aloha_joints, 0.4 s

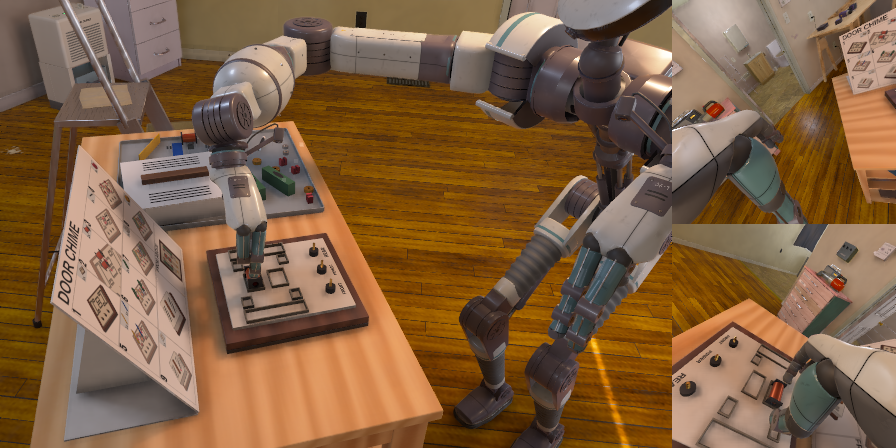R joints 122 59 -88 97 108 -58 -34, 767 -242 84, 0 -1 -100, 39 92 -1, 31, tips 22 22 153, 22 94 154, 9 54 93. L joints 128 70 -65 129 76 -94 61, 618 292 294, 0 0 -100, -100 -9 0, 119, tips 22 14 152, 30 -130 154, 6 -130 154. Torso joints 317. Base. Camera 1180 470 732, -54 -62 -57, -78 63 5
[2.235, 1.227, -1.139, 2.257, 1.320, -1.637, 1.057, 1.00, 0.022, 0.014, 0.152, 0.030, -0.130, 0.154, 0.006, -0.130, 0.154, 2.122, 1.021, -1.534, 1.692, 1.879, -1.020, -0.593, 0.26, 0.022, 0.022, 0.153, 0.022, 0.094, 0.154, 0.009, 0.054, 0.093, 0.317, 0.000, 0.000, 0.000]

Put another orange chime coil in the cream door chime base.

[2.233, 1.228, -1.139, 2.256, 1.319, -1.636, 1.056, 1.00, 0.022, 0.014, 0.152, 0.030, -0.130, 0.154, 0.006, -0.130, 0.154, 2.173, 1.188, -1.533, 1.768, 1.837, -1.026, -0.452, 0.26, 0.022, 0.023, 0.153, 0.022, 0.093, 0.154, 0.009, 0.054, 0.093, 0.317, 0.000, 0.000, 0.000]
